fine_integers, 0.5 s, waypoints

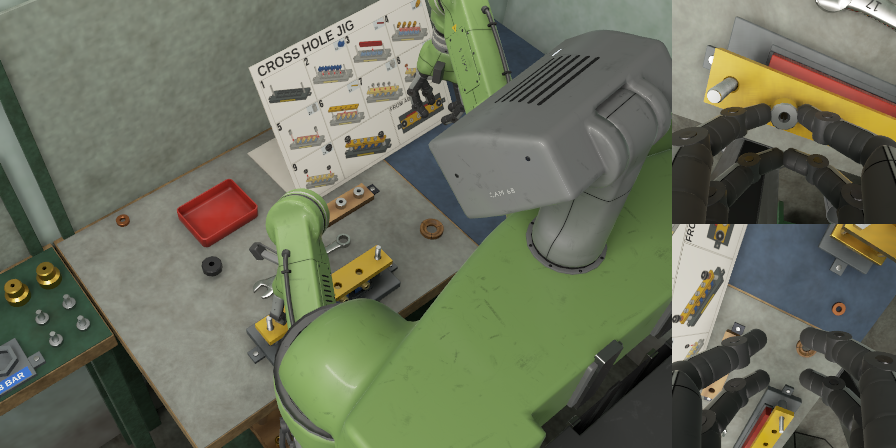R 530 -378 224, 0 0 -100, -88 -47 0, 24, tips 18 -20 146, 18 20 147, -18 20 146, -18 -20 147. L 408 24 82, 0 1 -100, 35 -94 -1, 16, tips 19 16 146, 18 -17 146, -18 -6 142, -18 6 142. Base. Camera -155 405 1210, 47 -38 -79, -62 -79 1
52989,-37764,22437,-26895,16170,-46,2390,1803,-1997,14633,1842,1993,14658,-1842,1988,14638,-1842,-1991,14667,40802,2428,8186,-30851,-5539,26,1642,1857,1589,14640,1842,-1653,14608,-1842,-628,14244,-1842,614,14232,0,0,0

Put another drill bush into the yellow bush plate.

52972,-37758,22434,-26897,16171,-45,2367,1802,-2000,14630,1842,1977,14651,-1842,1997,14633,-1842,-2000,14662,40802,2428,7586,-30874,-5437,1,177,1854,887,14439,1842,-654,14309,-1842,-328,14144,-1842,314,14132,-71,31,0
